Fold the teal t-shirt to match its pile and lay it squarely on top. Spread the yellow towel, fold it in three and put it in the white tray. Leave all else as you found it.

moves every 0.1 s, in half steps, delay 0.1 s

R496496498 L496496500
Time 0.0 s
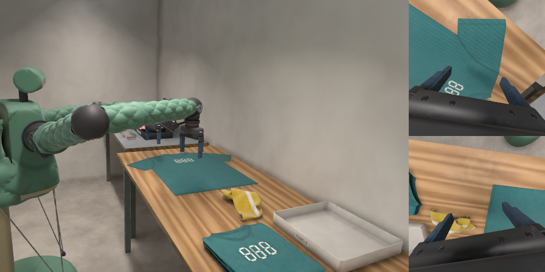C513 R490602588500600500430500571110e410548489 L424624724500600500429500571110e314585785

hold
L492498503 B501499499
L487498506500498500500 B502498497
L483498508 B504498495
L477498509500498500500 B505497494
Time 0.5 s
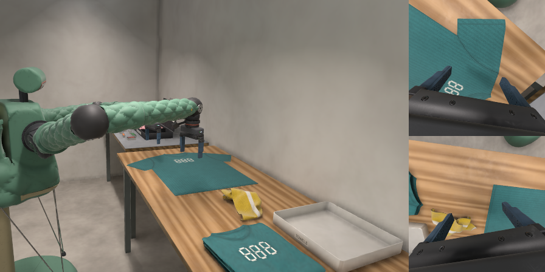C513 R490602587500600500430500571110e410548489 L424624724500600500429500571110e314585785

L473498513500498500500 B505496493
L469496514500496500500 B506496492
L464496517500496500500 B508496490
R496496500 L460496519500496500500 B509494489
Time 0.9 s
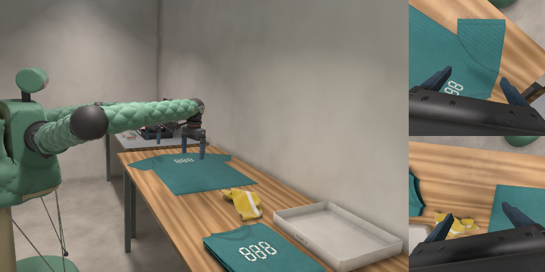C513 R493602583500600500431500573110e410548487 L424624724500600500429500571110e316586788

L456498521500494500500 B509493488
L454498522500494500500 B510493487
L449496524500494500500e460504523 B511493486
L447496525500494500500e459502523 B512493485
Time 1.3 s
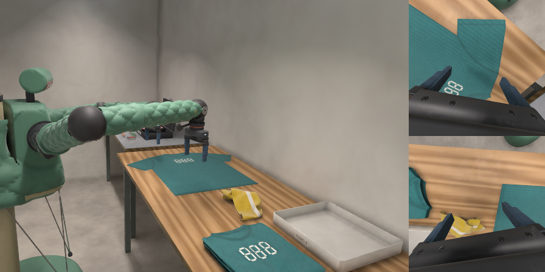C513 R496602576500600500434500575110e410548482 L424625724500600500429500571110e319587792

L445496527500494500500e457500523 B512492484
L445498529500494500500 B512491484
L441496527500494500500 B513491483
L439498528498494502500 B514491482
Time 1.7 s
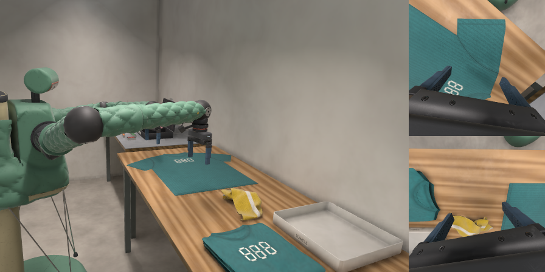C513 R500602567500600500438500578110e409548477 L424624724501600500429500571110e322586797

L437498530498492502500 B514491482
L437498532500492500500 B514491482
L435496532500494500500 B514491482
L437496532500494500500 B514491482
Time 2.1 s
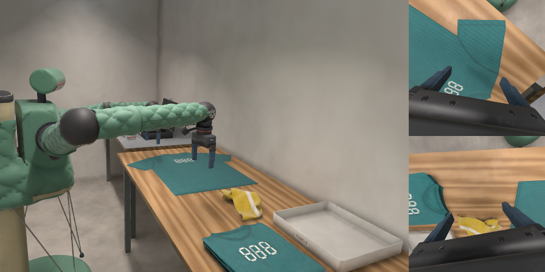C513 R504602556500600500442500581110e409548471 L424625724500600500429500571110e326588802

L437498530500492500500e444502523 B514490482
L439498530500492500500e446500521 B514491483
L441496529500494502500e446500521 B513491483
L443498529500494502500 B513491483
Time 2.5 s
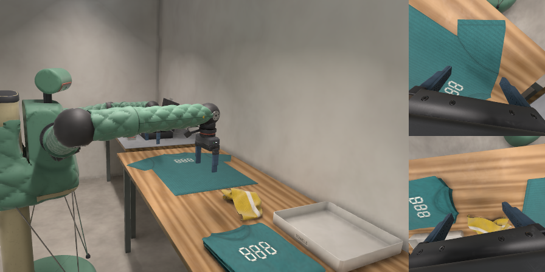C513 R508602544500600500446500584110e408548465 L423624724501600500429500571110e329588806

L443496527500494500500 B513492484
L447496527500494500500 B512492485
L447500527500494500500 B511492485
L452498522500494500500 B510493486
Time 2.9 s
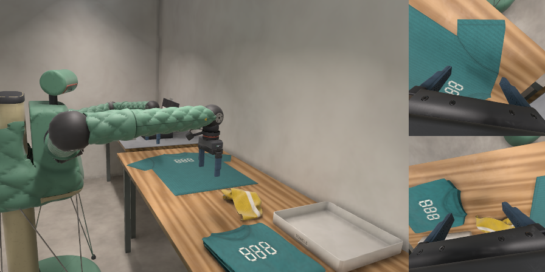C513 R510602534500600500451500587110e407549460 L423624724500600500430500571110e332588809

L456496521500494500500 B510494487
L460498521 B509494488
L462500519500496502500 B508495490
L466498516 B508495491
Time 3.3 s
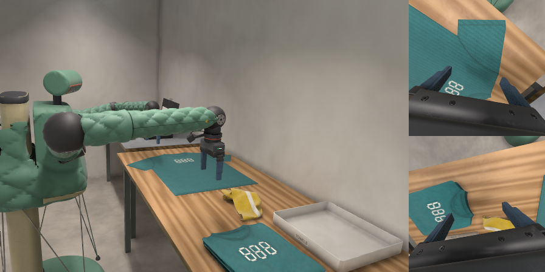C513 R512602526500600500454500589110e406549455 L424624723501600500429500571110e335589811

L472496516500496500500 B507496492
L477498511 B505497493
L479498511500498500500 B504497494
L483496508 B503498496
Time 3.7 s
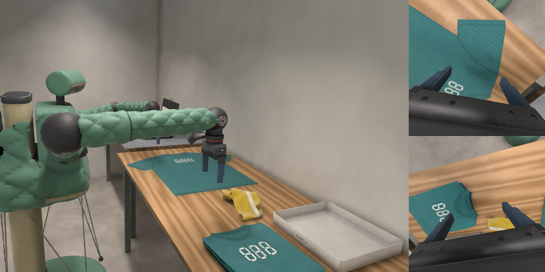C513 R513602520500600500456500590110e405549453 L424624723500600500430500571110e336589812

L490498503
L494498503 B501499499
hold
hold
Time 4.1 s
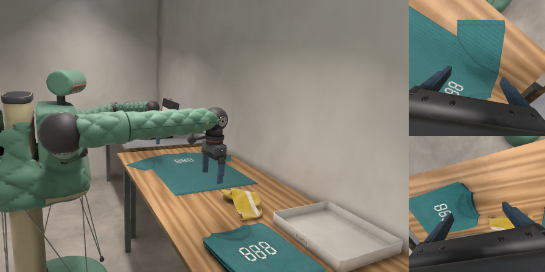C513 R513602518500600500457500590110e405549452 L423624723500600500430500571110e337589812

hold
hold
R496496500
R496498500
R496500500
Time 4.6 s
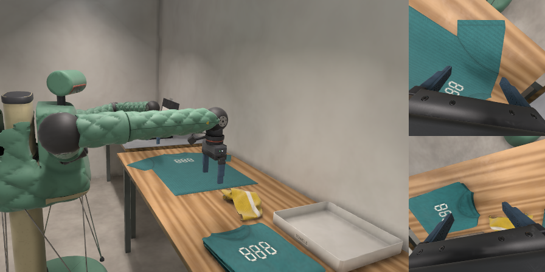C513 R513602518500600500457500590110e405549452 L424624723500600500430500571110e337589812

R496504500502498500500
R494510501502496502500e514524496
R492514501502494502500e516530496
R492518503502494502500e516532496
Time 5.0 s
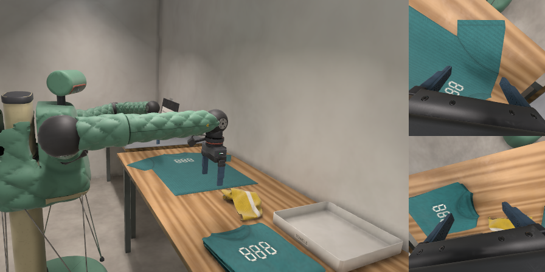C513 R513604518499600501455498590110e405551451 L424624723500600500430500571110e337589812

R493520505502492502500e515538494
R493524507504490502500e517542494
R493528509504490502500e519550494
R492534513504488502500e519554494
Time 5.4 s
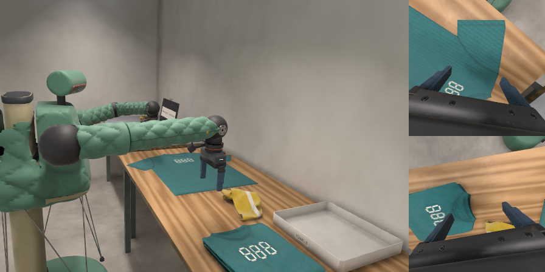C513 R512610519497600504450495586110e406557450 L424624723500600500430500571110e337589812

R490536517504486502500e524560495
R491536523504484502500e526560497
R491540529506482503500e530566498
R492542533506482503500e532572500
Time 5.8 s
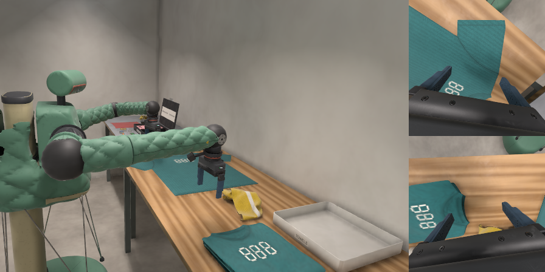C513 R511618523495600507441492580110e408566448 L424624723500600500430500571110e337589812

R493542539506480501500e535570504
R491540545506478501500e537568508
R492538551506476501500e542570511
R493536557506474501500e548572516
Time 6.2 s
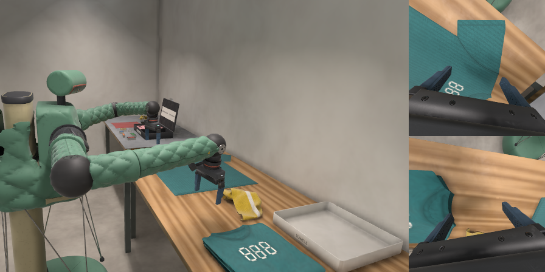C513 R509628532492599511429487569110e413578448 L424624723500600500430500571110e337589812

R494536563506472499500e549566520
R494532567504472498500e549560524
R491528572504472500500e554560526
R491524576504470500500
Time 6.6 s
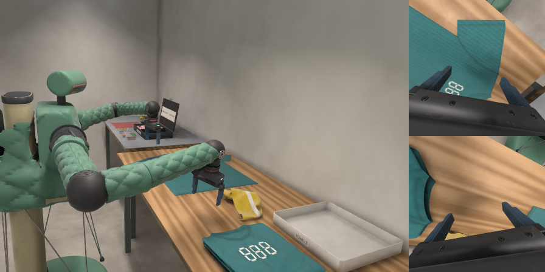C513 R509636546490599513416485552110e421590452 L424624723500600501430499571110e337589812

R491520578504470498500e559550535
R492516582503470496500e557534535
R490510586503466496500e562532543
R487508592502464496500e569534550
